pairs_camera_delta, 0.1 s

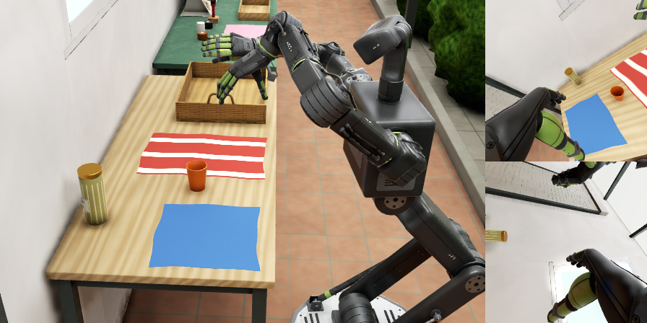R -100 -331 1842, -96 18 19, -20 -5 -98, 96, tips 15 -12 123, 21 106 124, 4 106 125, -13 107 122, -28 104 102. L 2 -177 1578, -1 86 51, 100 -3 6, 96, tips 15 12 123, 21 -106 124, 4 -106 125, -13 -107 122, -28 -104 102. Base. Camera 1061, 1 -86 -51

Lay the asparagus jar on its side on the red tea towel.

R: position x=-4 y=+49 z=+7 rotation rx=-12.2 ry=+11.2 rz=-14.1 thumb thumb_x=+0 thumb_y=+0 thumb_z=+0 ring ring_x=+0 ring_y=+0 ring_z=+0 little little_x=+0 little_y=+0 little_z=+0 | L: position x=+0 y=+0 z=+0 rotation rx=+0.1 ry=+0.0 rz=+0.0
